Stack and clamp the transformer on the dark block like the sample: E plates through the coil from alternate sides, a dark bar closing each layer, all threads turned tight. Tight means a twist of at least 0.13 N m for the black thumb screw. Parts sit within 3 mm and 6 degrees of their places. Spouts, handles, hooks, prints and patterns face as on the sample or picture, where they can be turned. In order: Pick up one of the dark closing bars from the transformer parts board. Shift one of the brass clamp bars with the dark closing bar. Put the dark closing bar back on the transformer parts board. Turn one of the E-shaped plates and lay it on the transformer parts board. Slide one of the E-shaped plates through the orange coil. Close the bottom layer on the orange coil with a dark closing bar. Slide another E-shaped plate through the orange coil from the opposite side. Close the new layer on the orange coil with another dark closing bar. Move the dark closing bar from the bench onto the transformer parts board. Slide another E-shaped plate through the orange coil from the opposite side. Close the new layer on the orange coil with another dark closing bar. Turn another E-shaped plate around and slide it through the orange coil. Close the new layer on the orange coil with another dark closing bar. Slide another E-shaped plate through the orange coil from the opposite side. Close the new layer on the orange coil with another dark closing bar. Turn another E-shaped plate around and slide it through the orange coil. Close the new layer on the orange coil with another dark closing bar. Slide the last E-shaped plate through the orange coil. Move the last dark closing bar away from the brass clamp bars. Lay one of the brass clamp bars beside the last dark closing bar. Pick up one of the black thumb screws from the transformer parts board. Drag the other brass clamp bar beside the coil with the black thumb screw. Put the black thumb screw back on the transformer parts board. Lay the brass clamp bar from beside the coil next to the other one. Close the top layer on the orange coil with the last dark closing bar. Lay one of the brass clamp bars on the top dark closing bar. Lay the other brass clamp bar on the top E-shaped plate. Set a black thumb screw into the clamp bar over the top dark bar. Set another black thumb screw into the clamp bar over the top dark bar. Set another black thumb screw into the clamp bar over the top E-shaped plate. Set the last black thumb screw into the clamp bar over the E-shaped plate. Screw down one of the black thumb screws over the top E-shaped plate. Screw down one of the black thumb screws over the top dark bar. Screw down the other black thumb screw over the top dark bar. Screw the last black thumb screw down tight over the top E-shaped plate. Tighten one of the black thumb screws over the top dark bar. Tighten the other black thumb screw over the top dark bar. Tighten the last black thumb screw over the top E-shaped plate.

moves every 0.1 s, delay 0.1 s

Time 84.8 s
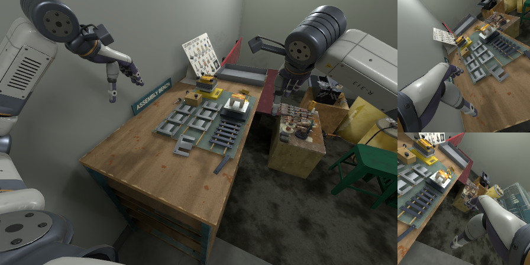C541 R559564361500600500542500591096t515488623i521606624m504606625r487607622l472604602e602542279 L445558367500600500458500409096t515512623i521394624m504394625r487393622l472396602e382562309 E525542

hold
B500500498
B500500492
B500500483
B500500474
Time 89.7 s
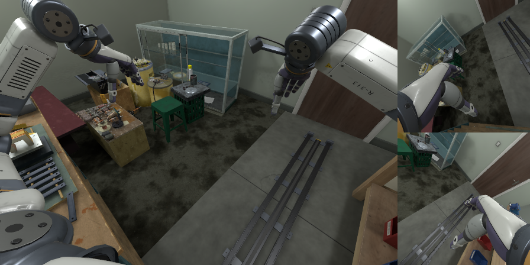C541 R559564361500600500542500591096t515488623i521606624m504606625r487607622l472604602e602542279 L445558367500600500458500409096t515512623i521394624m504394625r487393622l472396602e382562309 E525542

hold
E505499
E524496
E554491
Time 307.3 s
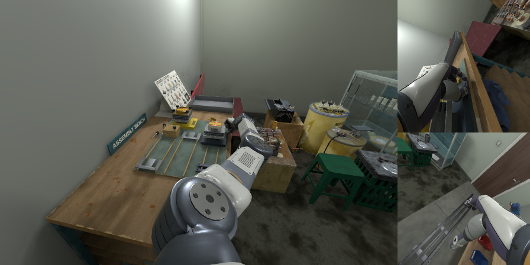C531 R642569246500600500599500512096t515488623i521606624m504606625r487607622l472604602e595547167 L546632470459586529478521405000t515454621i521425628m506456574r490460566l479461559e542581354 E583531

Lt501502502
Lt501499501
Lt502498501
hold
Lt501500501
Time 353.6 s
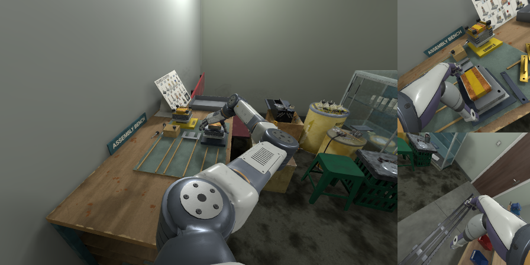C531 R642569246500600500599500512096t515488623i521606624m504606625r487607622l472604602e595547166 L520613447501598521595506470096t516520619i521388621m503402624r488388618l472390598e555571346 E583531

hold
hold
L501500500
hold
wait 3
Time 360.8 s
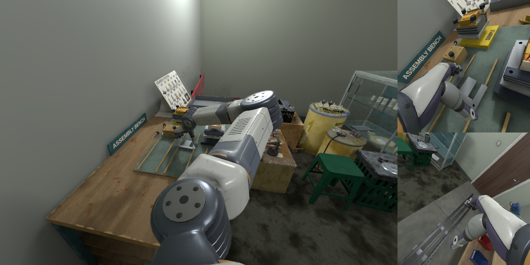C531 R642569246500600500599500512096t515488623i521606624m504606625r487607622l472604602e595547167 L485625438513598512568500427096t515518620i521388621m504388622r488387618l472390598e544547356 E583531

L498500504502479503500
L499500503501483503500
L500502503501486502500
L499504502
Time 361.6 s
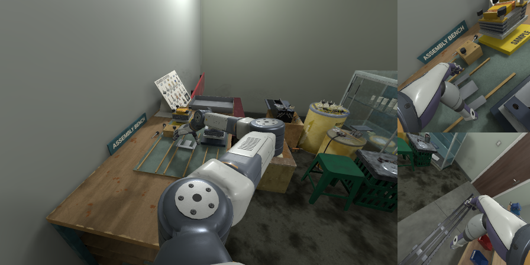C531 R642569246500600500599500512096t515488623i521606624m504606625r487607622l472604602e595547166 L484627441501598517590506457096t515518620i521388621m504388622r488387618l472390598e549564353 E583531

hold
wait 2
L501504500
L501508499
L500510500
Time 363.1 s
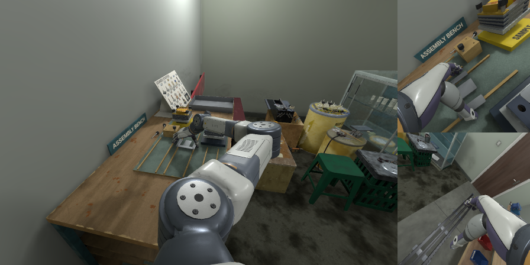C531 R642569246500600500599500512096t515488623i521606624m504606625r487607622l472604602e595547166 L483631441502598517590506457096t515518620i521388621m504389622r488388619l472390598e548567353 E583531

Lm500507501r499507502
Lm500507501r500507502
Lm500507501r500507502
Lm499507500r500507501
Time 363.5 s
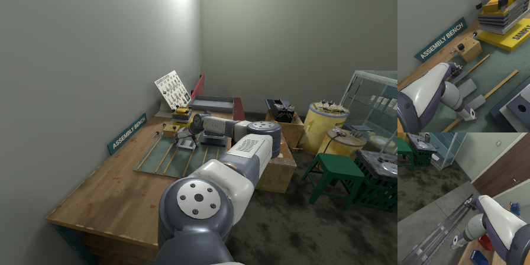C531 R642569246500600500599500512096t515488623i521606624m504606625r487607622l472604602e595547166 L483631441502598517590506457096t515518620i521388621m504397624r487397621l472390598e548567353 E583531

Lm499507500r500507501
Lm499507500r500507501
Lm500507500r501507501
Lm500506500r501507501
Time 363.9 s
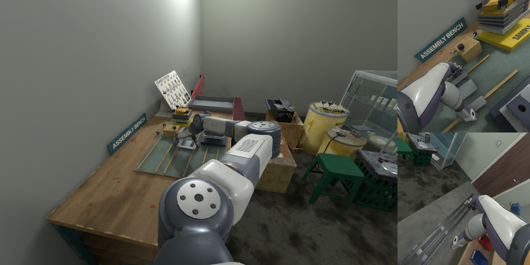C531 R642569246500600500599500512096t515488623i521606624m504606625r487607622l472604602e595547166 L483631441502598517590506457096t516520619i521388621m503401624r487403623l472390598e548567353 E583531

Lm500505500
L500499500
L501493500
L503485500
L508476499500499500500e506486498
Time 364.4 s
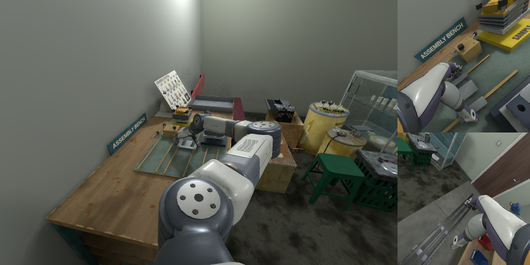C531 R642569246500600500599500512096t515488623i521606624m504606625r487607622l472604602e595547166 L484631441502599517590506457096t516521619i521388621m503402624r487406623l472390598e548567353 E583531

L513468498
L519461498500498500500
L525458498500497500500
L536467498500497500500
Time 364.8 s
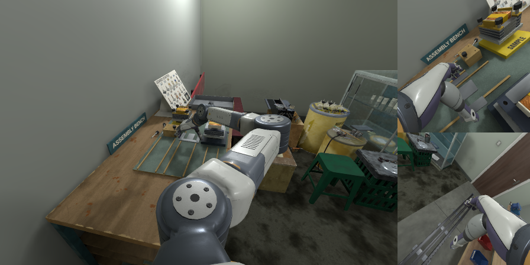C531 R642568246500600500599500512096t515488623i521606624m504606625r487607622l472604602e595546167 L489617440501598517591506459096t516521619i521388621m503402624r487406623l472390598e552560350 E583531

L544479498500497500500e517500484
L547491498e516504484
L543498497500498500500e513504487
L537502498499498500500
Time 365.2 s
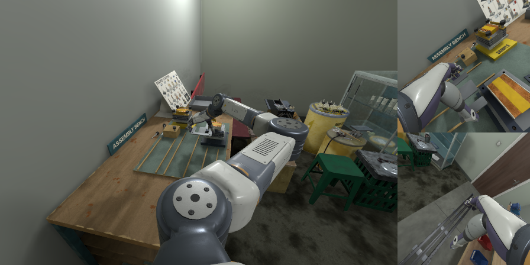C531 R642569246500600500599500512096t515488623i521606624m504606625r487607622l472604602e595547166 L505609440500598518593506463096t516521619i521388621m503402624r487406623l472390598e559561344 E583531

L529502500499498500500
L516505501
L507507502500500499500
L502505502
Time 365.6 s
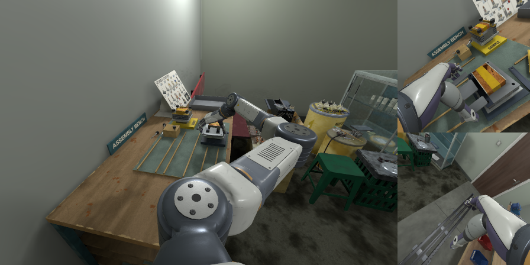C531 R642569246500600500599500512096t515488623i521606624m504606625r487607622l472604602e595547166 L518610439500599517594506465096t516521619i521388621m503402624r487406623l472390598e561563341 E583531

L501502502
hold
hold
hold
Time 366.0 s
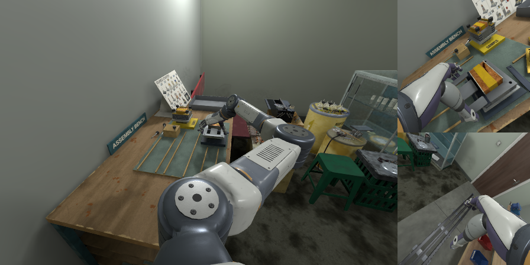C531 R642569246500600500599500512096t515488623i521606624m504606625r487607622l472604602e595547166 L518611440500599517593506465096t516521619i521388621m503402624r487406623l472390598e561564341 E583531

L500500502498501501500
L500501504496502501500
L500501506497502501500
L501500507
L502499510
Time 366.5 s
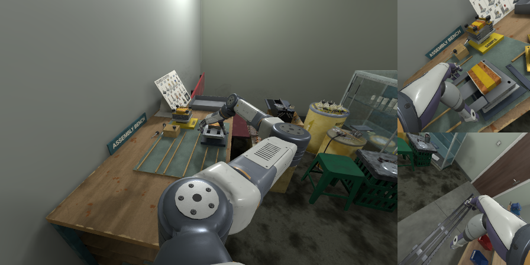C531 R642569246500600500599500512096t515488623i521606624m504606625r487607622l472604602e595547166 L518612441500599514593505463096t516521619i521388621m503402624r487406623l472390598e559564343 E583531

L502498513
L503498515
L503499517
L503499517
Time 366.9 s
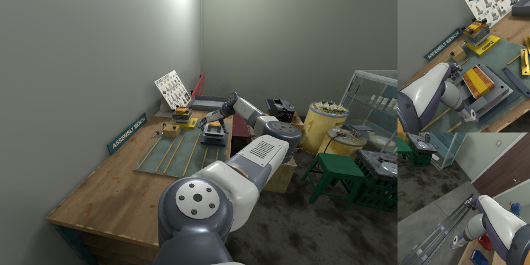C531 R642569246500600500599500512096t515488623i521606624m504606625r487607622l472604602e595547166 L519612447499599514593506463096t516521619i521388621m503402624r487406623l472390598e555565348 E583531

L503499516
L502499513
L502499510
L501499505
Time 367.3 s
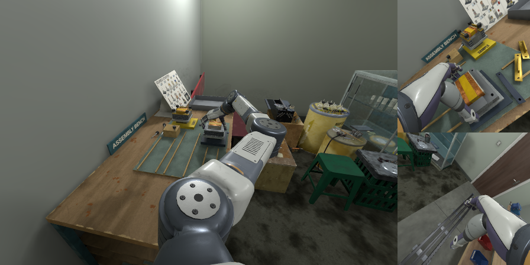C531 R642569246500600500599500512096t515488623i521606624m504606625r487607622l472604602e595547166 L521612453499599513593506463096t516521619i521388621m503402624r487406623l472390598e548565353 E583531

L501499502
hold
hold
hold
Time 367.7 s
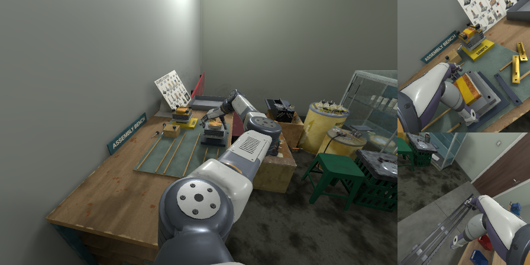C531 R642569246500600500599500512096t515488623i521606624m504606625r487607622l472604602e595547166 L521612455499599514593506463096t516521619i521388621m503402624r487406623l472390598e546565355 E583531

hold
hold
L501499499
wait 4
L501499500
hold
hold
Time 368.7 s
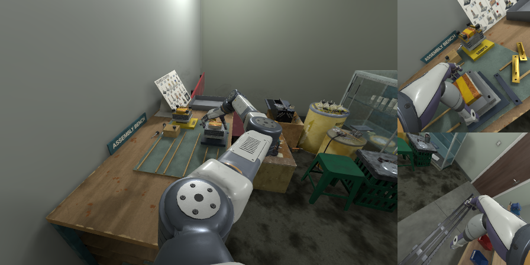C531 R642569246500600500599500512096t515488623i521606624m504606625r487607622l472604602e595547166 L522612455499599514593506463096t516521619i521388621m503402624r487406623l472390598e546565355 E583531

hold
Lt500499500m500493499r500495500
Lt500499500r501494499
L500499500t499500500m500493499r501493499
L499501500t500501500m500495500r501495499
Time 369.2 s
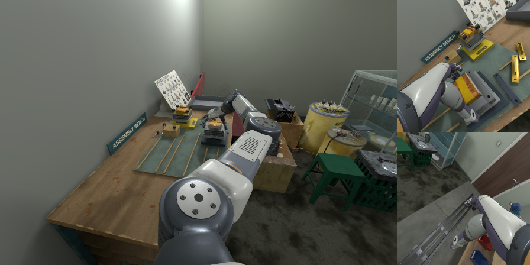C531 R642569246500600500599500512096t515488623i521606624m504606625r487607622l472604602e595547166 L522612455499599514593506462096t516521619i521388621m503398623r487402623l472390598e546565355 E583531

Lm500498501r500497500
Lr499498500
Lt500499500m501500501r499498500
Lm501499501r500498500
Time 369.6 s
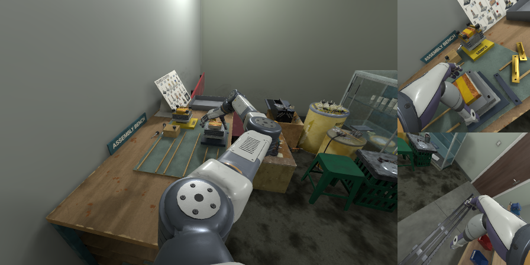C531 R642569246500600500599500512096t515488623i521606624m504606625r487607622l472604602e595547166 L521612455500599514593506463096t516522618i521388621m503393624r487396622l472390598e546565355 E583531

Lr500498500
Lm500499500r500498500
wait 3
L502499500e500496502
L504497500
L504490499
L502484499
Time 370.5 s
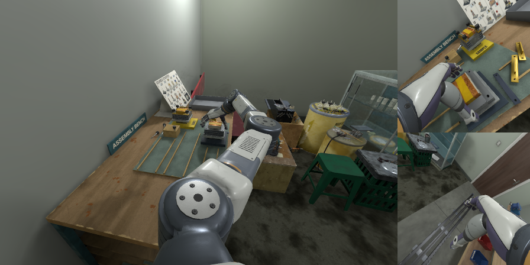C531 R642569246500600500599500512096t515488623i521606624m504606625r487607622l472604602e595547166 L522612455499599514593506463096t516521618i521388621m503392624r487394622l472390598e546564355 E583531

L500479500m500500501r500500499
L499479500
L499486500
L500495500
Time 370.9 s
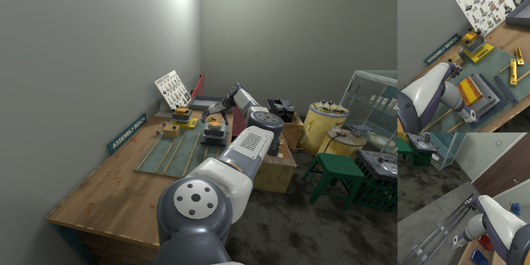C531 R642569246500600500599500512096t515488623i521606624m504606625r487607622l472604602e595547167 L523604455499599514593506463096t516521618i521388621m503392625r487394622l472390598e546560355 E583531

hold
hold
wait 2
Lt500499501i499501501m500507500r500501500
Lt500497502i497503502m500534495r500519501l501508505
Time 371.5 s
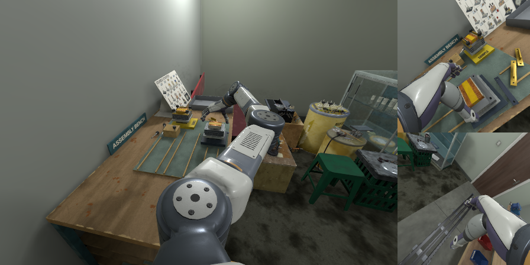C531 R642569246500600500599500512096t515488623i521606624m504606625r487607622l472604602e595547166 L523602455499599514593506463096t516521618i521388621m503392625r487394621l472390598e547560355 E583531

Lt499494504i495505503m501557474r501551487l503538510
Lt499492503i495505502m502552456r503563458l506565491
Lt499494503m505529460r503544450l506561461
Lm502509475r502516462l505531455
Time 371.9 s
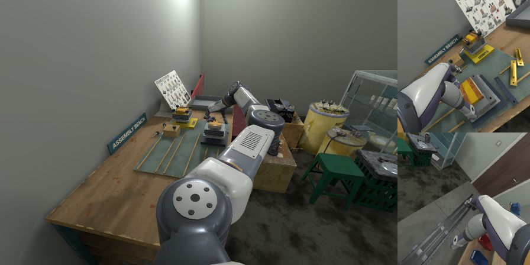C531 R642569246500600500599500512096t515488623i521606624m504606625r487607622l472604602e595547166 L523602455499599514593506463078t515515622i516393623m506452591r489455596l474445602e547560355 E583531

Lr500501483l502506469
Lm500501495r500499493l500499489
Lr500500498l501500498
Lr500500498l500500498
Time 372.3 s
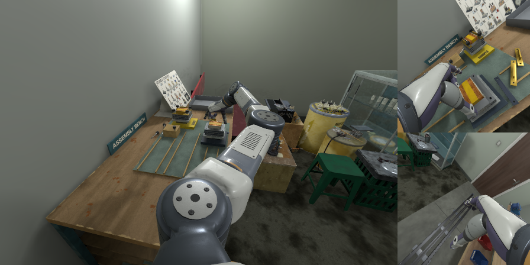C531 R642569246500600500599500512096t515488623i521606624m504606625r487607622l472604602e595547166 L523602455499599514593506463072t515512623i515394623m506457575r490460568l479461561e547560355 E583531

L501497501498502500500t500484501i500518502l500500499
L502492502496505501500
L505489504492510503500t500485501i500516501
L510490506488516506500t500488500i500512500
L512492505485521508500t500486500i500512500
